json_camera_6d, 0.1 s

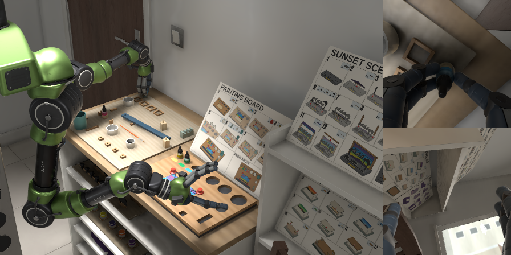R 77 173 1498, 97 -14 -21, -23 -85 -47, 126, tips 0 -75 146, 12 74 147, -12 74 147. L -217 -172 2426, -3 88 46, 36 -42 83, 17, tips 0 16 146, 12 -18 147, -12 -17 147. Base. Camera 1952, 1 -86 -51
{"right": {"position": [0.077, 0.173, 1.498], "rotation": [0.108, -0.506, 0.856, -0.228, -0.850, -0.474], "gripper": 0.126, "thumb": [0.000, -0.075, 0.146], "index": [0.012, 0.074, 0.147], "middle": [-0.012, 0.074, 0.147]}, "left": {"position": [-0.217, -0.172, 2.426], "rotation": [-0.934, -0.190, 0.302, 0.356, -0.425, 0.832], "gripper": 0.017, "thumb": [0.000, 0.016, 0.146], "index": [0.012, -0.018, 0.147], "middle": [-0.012, -0.017, 0.147]}, "base": [0.000, 0.000, 0.000]}

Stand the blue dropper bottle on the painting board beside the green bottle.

{"right": {"position": [0.077, 0.173, 1.498], "rotation": [0.108, -0.508, 0.855, -0.227, -0.850, -0.476], "gripper": 0.126, "thumb": [0.000, -0.075, 0.146], "index": [0.012, 0.074, 0.147], "middle": [-0.012, 0.074, 0.147]}, "left": {"position": [-0.217, -0.182, 2.419], "rotation": [-0.936, -0.189, 0.299, 0.352, -0.425, 0.834], "gripper": 0.002, "thumb": [0.000, 0.008, 0.143], "index": [0.012, -0.010, 0.145], "middle": [-0.012, -0.011, 0.145]}, "base": [0.000, 0.000, 0.000]}
